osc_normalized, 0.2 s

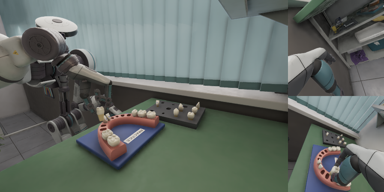R 617 -386 1237, 0 0 -100, 72 70 0, 11, tips 22 36 153, 24 79 155, 8 56 78. L 354 126 845, 0 0 -100, -100 0 0, 119, tips 21 14 152, 30 -130 154, 6 -130 154. Base. Camera 933 -763 1423, -33 89 -30, 94 34 -4

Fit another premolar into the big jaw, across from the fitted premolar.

[0.000, -0.003, -0.030, 0.006, -0.011, -0.004, 1.00, 0.000, 0.000, 0.000, 0.000, 0.000, 0.000, 0.000, 0.000, 0.000, 0.000, 0.000, 0.000, 0.000, 0.000, 0.000, -1.00, 0.000, 0.000, 0.000, 0.000, 0.000, 0.000, 0.000, 0.000, 0.000, 0.000, 0.000, 0.000]
